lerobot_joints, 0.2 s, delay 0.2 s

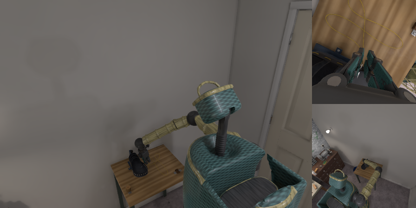R joints 87 6 65 78 -95 -76 149, 776 106 104, 7 -22 -97, -97 -26 -1, 12. Torso joints 789. Camera -470 522 1313, 82 -35 -45, -42 -91 -5
{"j1.pos": 87.0, "j2.pos": 6.0, "j3.pos": 64.9, "j4.pos": 77.6, "j5.pos": -95.2, "j6.pos": -75.7, "j7.pos": 149.2, "grip.pos": 11, "t1.pos": 788.9}

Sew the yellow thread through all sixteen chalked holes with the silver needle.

{"j1.pos": 88.3, "j2.pos": 6.4, "j3.pos": 65.0, "j4.pos": 78.6, "j5.pos": -94.3, "j6.pos": -76.1, "j7.pos": 149.3, "grip.pos": 11, "t1.pos": 788.9}
